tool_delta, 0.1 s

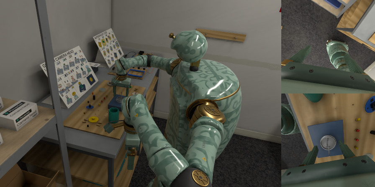R -74 644 1080, 0 100 0, -98 0 19, 68. L 9 565 530, 0 100 0, -1 0 100, 110. Base. Camera 1586, 4 50 87, 100 -8 0

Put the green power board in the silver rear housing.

R487501458500500500496 L500500500
